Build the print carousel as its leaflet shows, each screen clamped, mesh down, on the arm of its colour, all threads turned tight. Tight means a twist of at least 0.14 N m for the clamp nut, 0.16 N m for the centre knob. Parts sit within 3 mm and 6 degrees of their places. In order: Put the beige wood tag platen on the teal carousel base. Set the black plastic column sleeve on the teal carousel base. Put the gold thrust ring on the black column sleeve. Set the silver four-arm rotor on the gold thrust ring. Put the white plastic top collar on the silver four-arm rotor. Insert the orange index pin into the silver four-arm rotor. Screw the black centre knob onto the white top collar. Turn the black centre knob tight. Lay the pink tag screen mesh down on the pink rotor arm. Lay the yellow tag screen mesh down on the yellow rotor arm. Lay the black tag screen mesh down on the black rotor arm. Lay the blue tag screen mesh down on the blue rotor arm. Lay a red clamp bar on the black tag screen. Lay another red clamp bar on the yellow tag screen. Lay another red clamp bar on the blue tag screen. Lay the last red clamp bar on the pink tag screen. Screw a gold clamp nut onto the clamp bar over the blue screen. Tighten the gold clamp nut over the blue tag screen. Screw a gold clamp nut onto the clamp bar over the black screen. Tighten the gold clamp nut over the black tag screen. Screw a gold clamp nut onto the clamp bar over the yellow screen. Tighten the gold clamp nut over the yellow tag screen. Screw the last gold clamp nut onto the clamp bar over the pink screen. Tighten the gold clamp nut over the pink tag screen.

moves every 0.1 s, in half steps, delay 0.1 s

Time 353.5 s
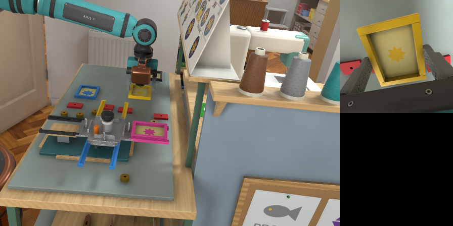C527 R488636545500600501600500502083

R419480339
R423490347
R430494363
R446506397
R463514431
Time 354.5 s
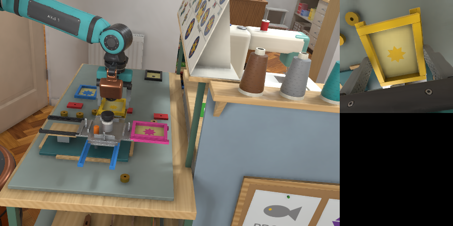C527 R470636510500600500600500502083

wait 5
R498498502
R496500502
R496502502
R496506502
R496506502
R498508502
R498506502
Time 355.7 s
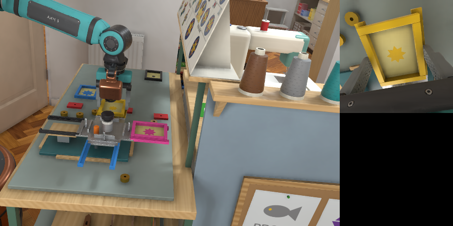C527 R470637510500600500600500502083

hold
hold
hold
R498498500500500498511
hold
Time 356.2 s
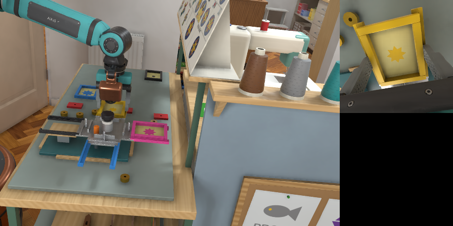C527 R470638510500600500600500502084

hold
hold
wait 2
R500474508
R502456520
R509452552
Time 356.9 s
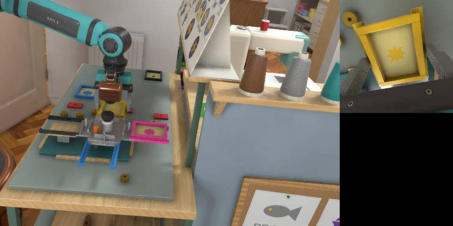C527 R470637510500600500600500502094

R519468588500500500508
R528490624
R536506649
R538512661
R537516667
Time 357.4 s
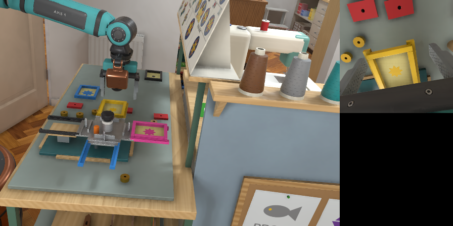C527 R475633528500600500600500502102

R539518671
R539518671
R539518673
R539518671
R539518671
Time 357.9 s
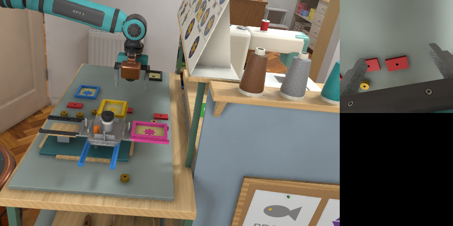C527 R483637560500600500600500502102

R539518671
R539520671
R539520671
R539520671
R539518669
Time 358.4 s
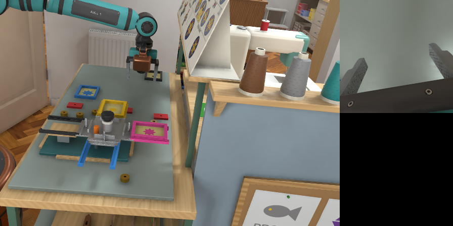C527 R490641592500600500600500502102

R539518669
R539518667
R538518659
R534516643
R524518608
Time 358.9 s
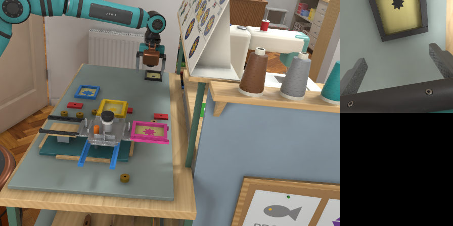C527 R498645623500600500600500502102

R517518574
R507514540
hold
hold
R500498500
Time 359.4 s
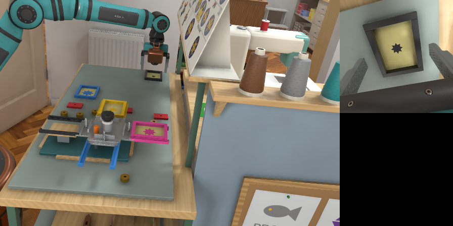C527 R501648635500600500600500502102

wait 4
R500496496
R500496494
hold
hold
hold
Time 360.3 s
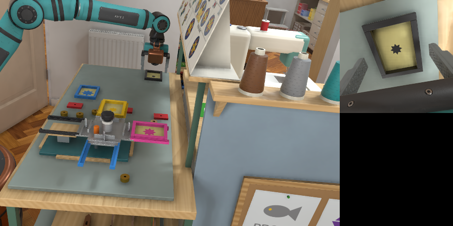C527 R501648635500600500600500502102

hold
R498510500
R498522500
R498532500
R498530500
R498520500
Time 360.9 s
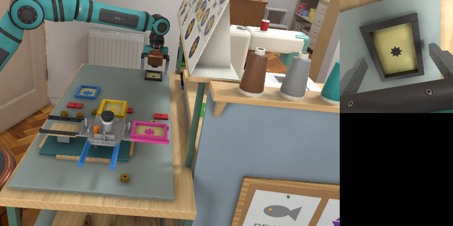C527 R501652635500600500600500502102

hold
hold
hold
R498498498500500500460
R498498498500500500460
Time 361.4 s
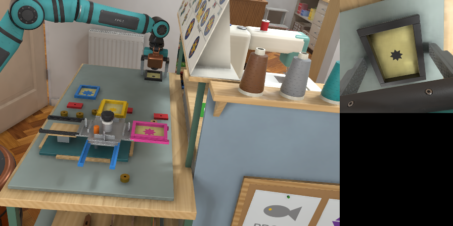C527 R501653635500600500600500502101

R498498498500500500460
R498496498500500500460
R498496498500500500490
R498496498500500500490
R498496498500500500490
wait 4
R494474488500498500500
R488454474500494500500
R473444436500482500500
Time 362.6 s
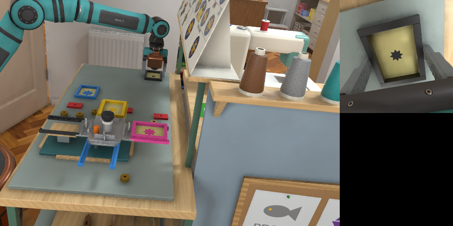C527 R501652635500600500600500502083

R458450397500472500500
R446460361500462500500
R437464340500456500500
R434466332500454500500
R431466330500452500500
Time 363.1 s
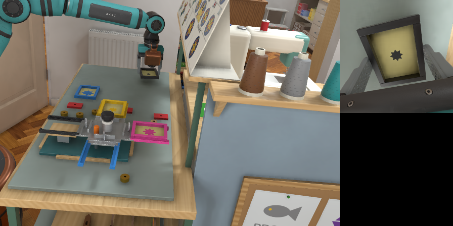C527 R493644614500600500598500522083

R429466329500452500500
R428466327498452499500
R429466327498452499500
R430466327498452499500
R430468329498452499500
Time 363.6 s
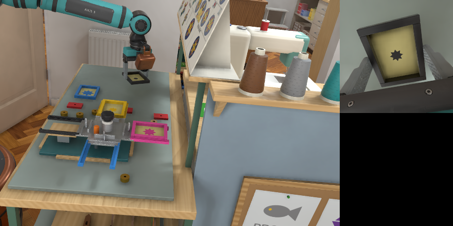C527 R480638582500600501586499551083

R429468329499452502500
R429468329499452502500
R429468329499450502500
R431470329499450499500
R430474327499450499500
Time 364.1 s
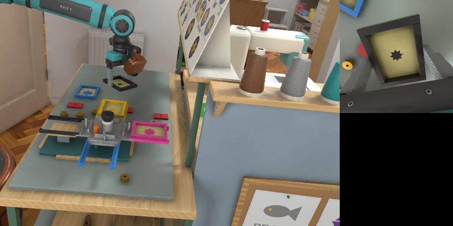C527 R467633550500600501565500576083

R430478328499452498500
R430480327498452501500
R429482327498452501500
R429480327498450501500
R428480326498450501500
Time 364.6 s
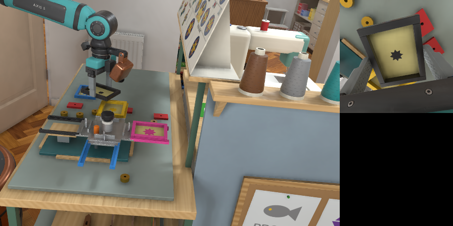C527 R454629517500600501538499592083

R429480328497452499500
R433482334498454501500
R437486344498456500500
R448506371498464500500
R459528402498472500500
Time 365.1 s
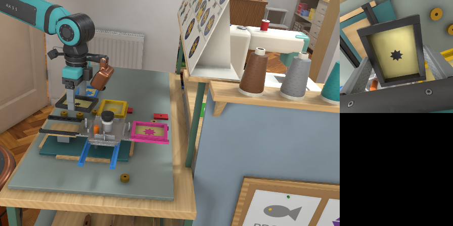C527 R442627486500600501508499600083

R474548439
R487554468498490500500
R494542488
hold
hold
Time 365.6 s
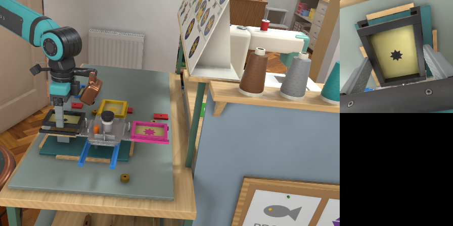C527 R438635476500600500498500600083

hold
R498498502
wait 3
R498498504
R498498506
hold
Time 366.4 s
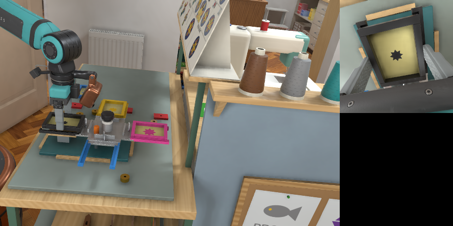C527 R438636476500600500498500600083

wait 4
R496498500
R494500500
R494504500
R496506500
R498508500
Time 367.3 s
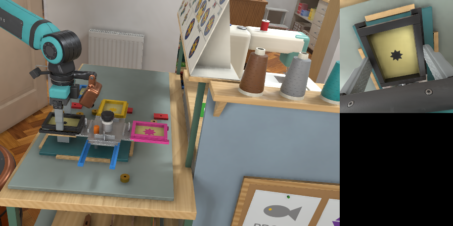C527 R438636476500600500498500600083

R498508500
R498504502
hold
hold
R498498502500500500511
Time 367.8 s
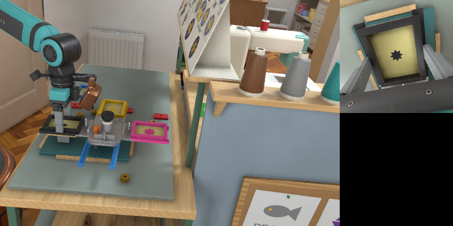C527 R438638476500600500498500600083

hold
hold
hold
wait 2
R498472506500498500500
R498450516500494500500
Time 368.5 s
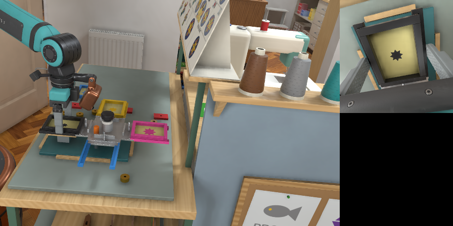C527 R438638476500600500498500600094

R497446552500476500500
R495462592500458498508
R493486632500438500500
R495504658500424500500
R494514672500416500500
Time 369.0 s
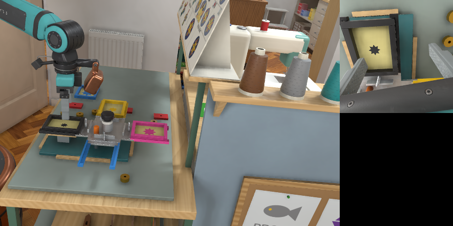C527 R437632493500600500472500596102

R493522677500414500500
R493528680503414499500
R493530680503414499500
R493534680503414500500
R495532681503414500500
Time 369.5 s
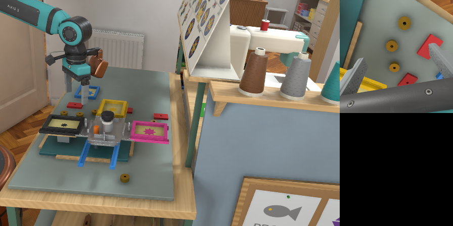C527 R437637526500600499425500566102

R494534681503412500500
R494534680502414499500
R495534671502418499500
R494530657502424499500
R495528624502440501500
